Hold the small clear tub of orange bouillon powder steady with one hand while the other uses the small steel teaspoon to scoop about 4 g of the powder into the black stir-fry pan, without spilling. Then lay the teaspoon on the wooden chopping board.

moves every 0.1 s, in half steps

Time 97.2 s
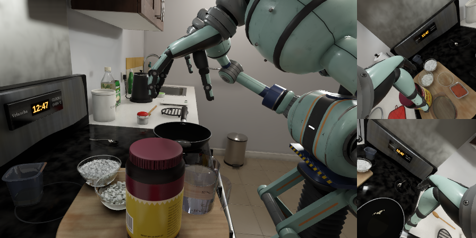C517 R499514462500600499400500506096t515488623i521606624m504606625r487607622e569515510 L503521358500600499600499495096t515512623i521394624m504394625r487393622e571514299

R504500499 L504500499
Rm500498500
Ri498500500m500481499r500489501
Ri496500500m500456485r500458494 L503498500
Ri495500500m502445462r502437467
Rm502458456r503449447
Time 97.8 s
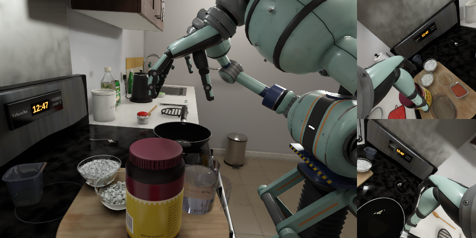C517 R499515462500600499400500506076t515488623i517605624m505553600r488551603e569515510 L503521358501600499600499495096t515512623i521394624m504394625r487393622e571514299

Ri498500500m502482469r502477457
Rr501496479
Rm500499494r500499493
Rm500500495r500500495
hold
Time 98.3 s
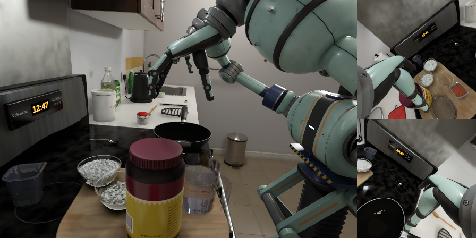C517 R499515462500600499400500506072t515488623i516605624m506544575r490540567e569515510 L503521358501600499600499495096t515512623i521394624m504394625r487393622e571514299

R502500496497500500500
R501502492493502500500
R498504487487504499500
R496504481483504497500e488508487
R495506472478504496500e487508485
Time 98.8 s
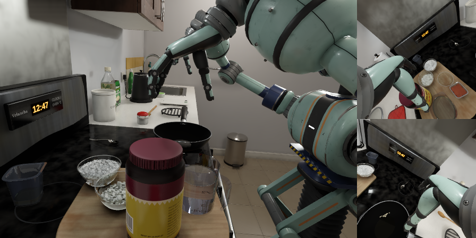C517 R497516458501599489400502509072t515488623i516605624m506544574r490540566e568516510 L503521358501600499600499495096t515512623i521394624m504394625r487393622e571513299

R494506467472506495500e488510487
R492506461467508495500e484514484
R490506458463512492500e484514484
R489504454457514489500e487514485
R489502451453514487500e483518483
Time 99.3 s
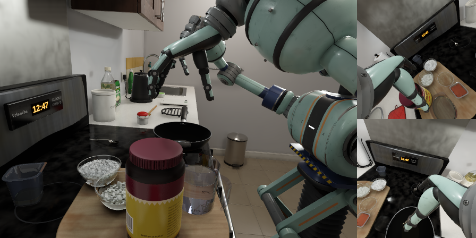C517 R494517446506590457402514516072t515488623i516605624m506544574r490540566e567518509 L503521358501600499600499495096t515512623i521394624m504394625r487393622e571513299

R487498448447516484500e484518484
R486492446443520479500e483520483
R485488449441522476500e482522481
R483484448437524471500e480522480
R481480452434526466500e480524480
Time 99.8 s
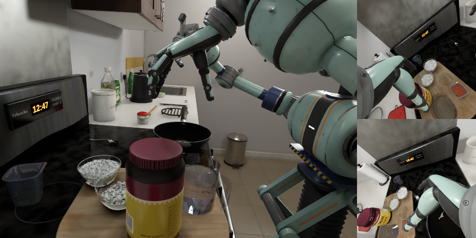C517 R490514432510558419411541519072t515488623i516605624m506544574r490540566e565522508 L503521358501600499600499495096t515512623i521394624m504394625r487393622e571514299

R477472458429528460500e480524480
R473468465426528455500e480526480
R467466475425530451500e479526478
R461464484424530446500e481528477
R454464494421530441500e481528477
